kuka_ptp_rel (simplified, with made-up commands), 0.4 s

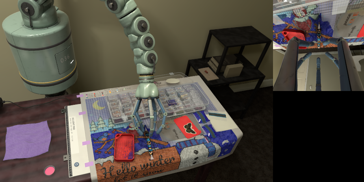R joints -13 24 11 18 -78 11 78, 661 -167 817, 33 -50 -80, 84 -22 49, 55, tips 0 -35 191, 34 -11 191, 19 27 191, -20 27 191, -32 -10 191. Torso joints 176. Camera 833 -714 1544, -30 68 -67, 90 43 4

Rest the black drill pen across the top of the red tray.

PTP_REL {A1 1.88, A2 2.62, A3 -0.61, A4 -2.65, A5 7.73, A6 -0.66, A7 -8.00}
GRIP(58.1)
